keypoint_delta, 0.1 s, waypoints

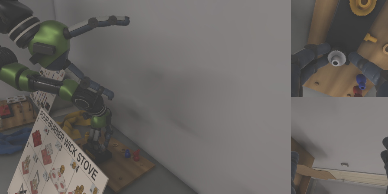R -62 91 423, 97 24 10, 24 -97 3, 126, tips 0 -75 146, 12 74 147, -12 74 147. L -170 499 722, -3 99 -12, 50 12 86, 29, tips 0 23 145, 12 -23 146, -12 -24 147. Base. Camera 562, 0 37 93, 100 0 0

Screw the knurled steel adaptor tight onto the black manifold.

R500500500t500500500i500500500m500500500 L494499498490501515532502494t500501500i500499500m500499499 B500500500
